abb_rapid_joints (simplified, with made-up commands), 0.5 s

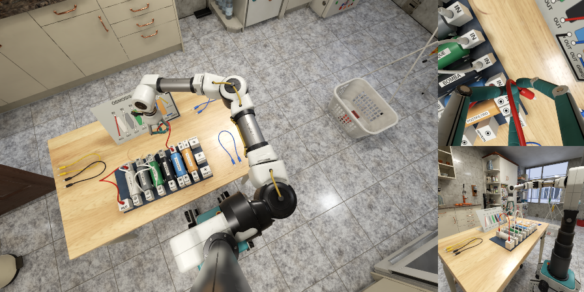R joints 95 14 -104 71 -80 78 -65, 575 51 176, -3 5 -100, 50 -86 -5, 7, tips 0 5 195, 11 9 204, -4 10 201. Torso joints 385. Base. Camera 47 -29 1124, 32 -16 -93, -44 -90 0
MoveAbsJ [94.7,14.4,-103.7,70.8,-80.0,77.8,-65.3], v10, fine, tool0;
g_MoveTo 7.4;
Set_thumb [0.0,5.3,195.1];
Set_index [11.0,9.5,203.9];
Set_middle [-4.2,9.6,201.4];
Set_torso [384.7];
Set_base [0.0,0.0,0.0];

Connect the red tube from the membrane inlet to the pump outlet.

MoveAbsJ [87.9,9.7,-103.6,60.4,-78.9,67.7,-43.9], v150, fine, tool0;
g_MoveTo 25.0;
Set_thumb [0.0,14.7,192.0];
Set_index [-19.2,-11.2,187.8];
Set_middle [17.2,-10.0,188.8];
Set_base [0.1,0.0,0.0];
